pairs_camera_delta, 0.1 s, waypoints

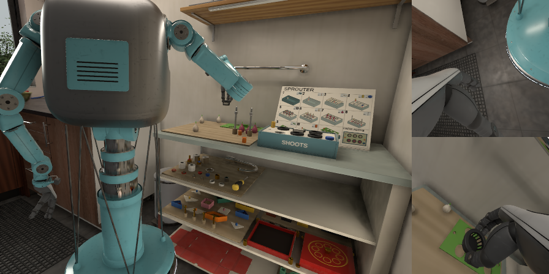R 120 -217 1258, -4 97 23, 56 -17 81, 47, tips 16 15 124, 24 77 125, 6 78 125. L -700 334 913, -15 93 -35, 11 -33 -94, 96, tips 15 12 123, 21 -106 124, 4 -106 125. Base. Camera 1007, 4 -97 -23

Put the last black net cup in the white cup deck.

R: position x=+27 y=+6 z=-47 rotation rx=-0.2 ry=-6.9 rz=-1.5 grip=-14 thumb thumb_x=+0 thumb_y=+10 thumb_z=-1 index index_x=-1 index_y=-5 index_z=-1 middle middle_x=+0 middle_y=-6 middle_z=-1 | L: position x=+1 y=+0 z=-1 rotation rx=+0.1 ry=+0.0 rz=+0.1 | base forward=+0 left=+0 turn_left=+0.0
